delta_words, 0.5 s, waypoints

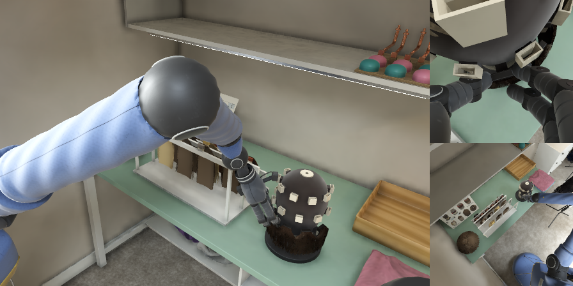R 216 710 851, 51 85 10, -2 13 -99, 22, tips 0 -23 176, 15 23 179, -15 19 178. Base. Camera 850, 2 47 88, 100 -5 0

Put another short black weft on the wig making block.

R right 1 down 5 tipaway 0 open 4t500497500i500502500m500503500 B500500500
